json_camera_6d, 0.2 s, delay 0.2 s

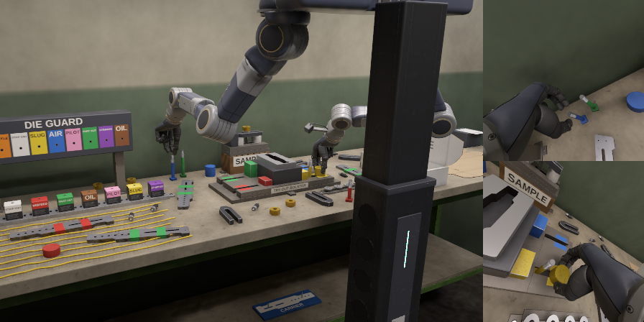R 287 26 1606, -1 96 27, -22 -27 94, 33, tips 15 23 124, 24 70 125, 6 71 125, -10 42 56, -22 42 51. L -255 -40 1624, 0 96 27, 57 23 -79, 26, tips 14 -27 124, 24 -67 125, 6 -67 125, -10 -41 65, -22 -39 59. Base. Camera 518, 1 -96 -27
{"right": {"position": [0.287, 0.026, 1.606], "rotation": [-0.976, 0.052, -0.209, -0.215, -0.266, 0.940], "gripper": 0.033, "thumb": [0.015, 0.023, 0.124], "index": [0.024, 0.070, 0.125], "middle": [0.006, 0.071, 0.125], "ring": [-0.010, 0.042, 0.056], "little": [-0.022, 0.042, 0.051]}, "left": {"position": [-0.255, -0.040, 1.624], "rotation": [0.824, -0.150, 0.546, 0.567, 0.225, -0.793], "gripper": 0.026, "thumb": [0.014, -0.027, 0.124], "index": [0.024, -0.067, 0.125], "middle": [0.006, -0.067, 0.125], "ring": [-0.010, -0.041, 0.065], "little": [-0.022, -0.039, 0.059]}, "base": [0.000, 0.000, 0.000]}

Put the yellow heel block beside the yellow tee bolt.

{"right": {"position": [0.287, 0.026, 1.606], "rotation": [-0.977, 0.052, -0.209, -0.215, -0.265, 0.940], "gripper": 0.040, "thumb": [0.015, 0.019, 0.124], "index": [0.024, 0.075, 0.125], "middle": [0.006, 0.075, 0.125], "ring": [-0.010, 0.042, 0.056], "little": [-0.022, 0.041, 0.051]}, "left": {"position": [-0.255, 0.008, 1.637], "rotation": [0.820, -0.151, 0.551, 0.572, 0.226, -0.789], "gripper": 0.026, "thumb": [0.014, -0.026, 0.124], "index": [0.023, -0.068, 0.125], "middle": [0.006, -0.068, 0.125], "ring": [-0.010, -0.041, 0.065], "little": [-0.022, -0.039, 0.059]}, "base": [0.000, 0.000, 0.000]}
